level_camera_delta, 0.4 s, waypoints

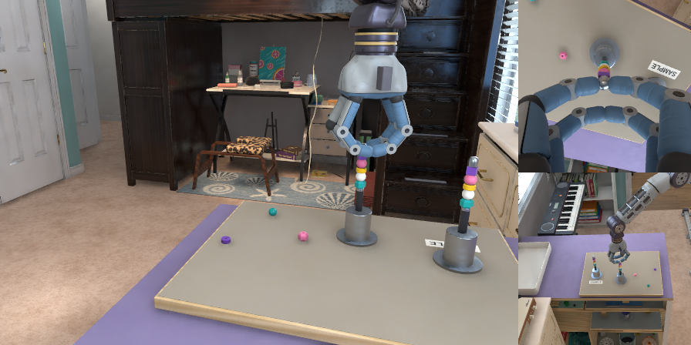R 166 166 614, 0 100 0, 100 0 9, 7, tips 18 -11 130, 18 11 130, -18 5 130, -18 -6 130. Base. Camera 334, 0 30 95, 100 0 0

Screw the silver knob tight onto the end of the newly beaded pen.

R488500503500574500493t500511494i500483490m500485490r500515490 B500500500
